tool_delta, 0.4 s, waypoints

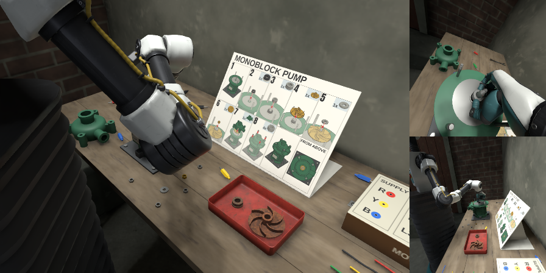R -156 430 797, -16 99 -7, -40 0 91, 12, tips 18 28 107, 18 64 108, 7 45 62, -10 43 56, -22 42 51. Base. Camera 592, -1 57 82, 100 1 0

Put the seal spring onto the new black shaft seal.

R500500500500500500513t499492501i499508500m500499506r500498504l501498503 B500500500
